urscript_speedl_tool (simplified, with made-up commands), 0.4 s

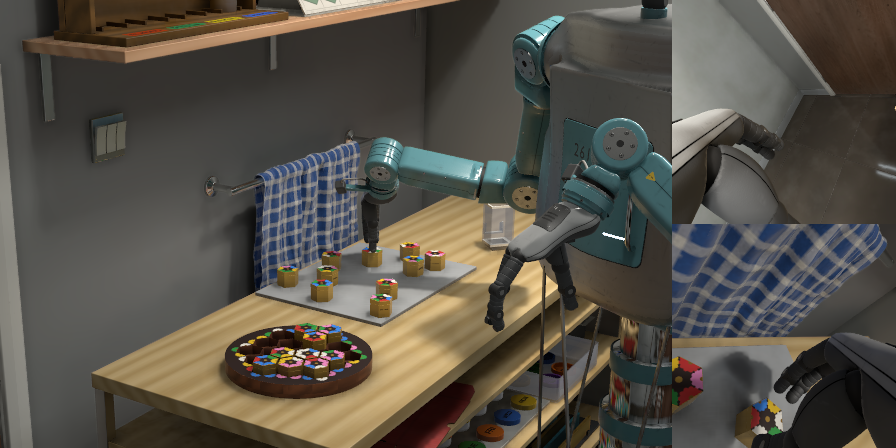R 75 708 2188, 1 100 0, -5 0 100, 44, tips 15 17 124, 21 76 126, 4 77 125. L 246 508 1298, 0 100 0, 89 0 46, 96, tips 15 12 123, 21 -106 124, 4 -106 125. Base. Camera 767, 0 29 96, 100 0 0

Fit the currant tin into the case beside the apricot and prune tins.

right: speedl(in_tool([-0.001, -0.002, 0.046, 0.00, 0.00, 0.00]), a=5)
right: rq_move(169)
right: set_thumb([0.000, 0.011, 0.000])
right: set_index([0.000, -0.014, 0.000])
right: set_middle([0.000, -0.008, 0.000])
left: speedl(in_tool([0.000, 0.000, 0.000, 0.00, 0.00, 0.00]), a=5)
left: rq_move(0)
left: set_thumb([0.000, 0.000, 0.000])
left: set_index([0.000, 0.000, 0.000])
left: set_middle([0.000, 0.000, 0.000])
set_base([0.000, 0.000, 0.000])
